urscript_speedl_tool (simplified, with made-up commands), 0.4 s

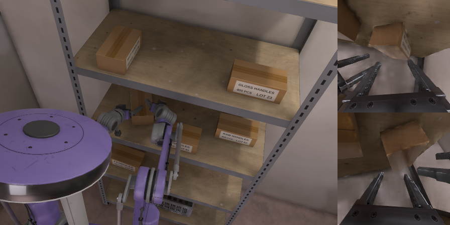R 2 1061 944, -22 55 81, -92 -38 1, 60. L -100 1061 911, 36 49 80, -93 29 24, 80. Camera 1186, 5 77 64, 100 -7 0

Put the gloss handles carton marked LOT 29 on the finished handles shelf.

right: speedl(in_tool([0.008, 0.012, 0.124, -0.02, 0.01, -0.01]), a=5)
right: rq_move(64)
left: speedl(in_tool([0.003, 0.033, 0.119, -0.02, -0.01, -0.01]), a=5)
left: rq_move(0)
